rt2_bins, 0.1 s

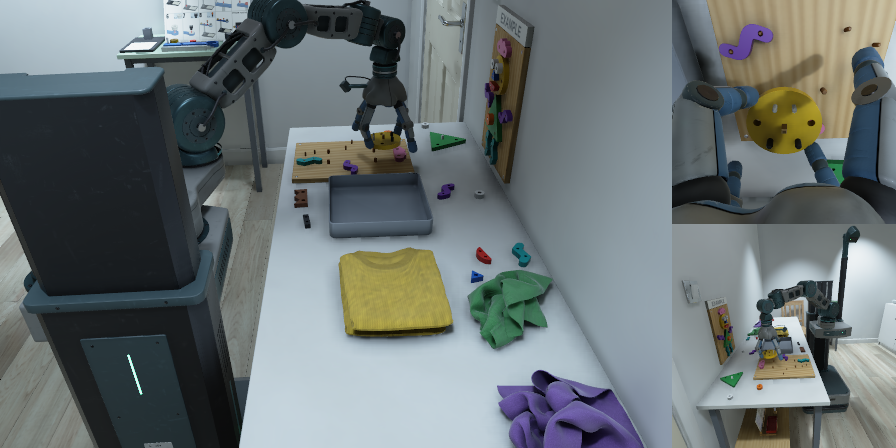R 489 -460 84, 0 0 -100, 65 -76 0, 83, tips 0 -50 157, 101 0 154, 0 51 157, -97 0 156. Base. Camera -801 -298 644, 84 -2 -54, -4 -100 -3

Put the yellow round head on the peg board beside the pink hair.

0 133 131 121 128 127 131 147 128 128 128 128 128 128 128 128 128 128 128 128 128 128 128
